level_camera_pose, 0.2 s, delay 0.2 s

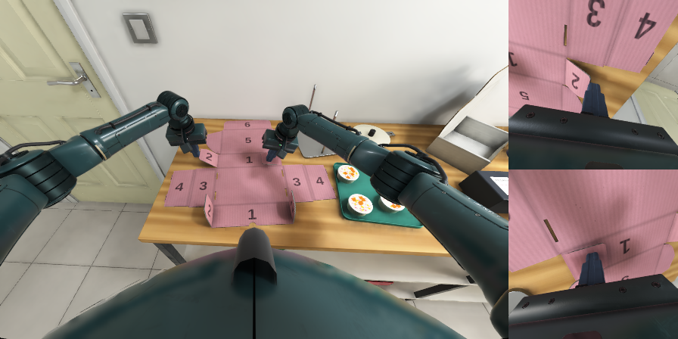R 57 512 509, -29 94 15, -96 -29 -6, 0. L -204 474 495, 3 98 18, -100 4 -6, 0. Base. Head 0 49. Camera 535, 0 75 66, 100 0 0
R514628377471594515404471494000 L449618374503598518400504494000 B500500500 E500500

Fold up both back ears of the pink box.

R514630377470594515404471494000 L468618375526595519404527494000
